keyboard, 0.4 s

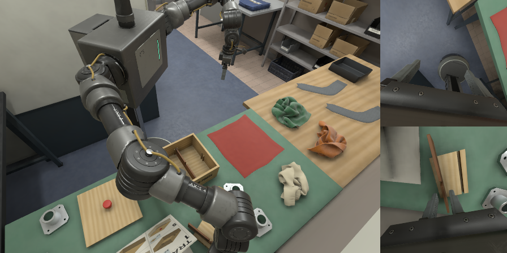R 119 722 89, 0 100 1, 58 -1 82, 28. L 224 626 947, 0 100 0, -23 0 -97, 110. Base. Camera 1639, 3 77 64, 100 -4 0

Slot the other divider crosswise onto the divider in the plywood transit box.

R> a1 f22 w1
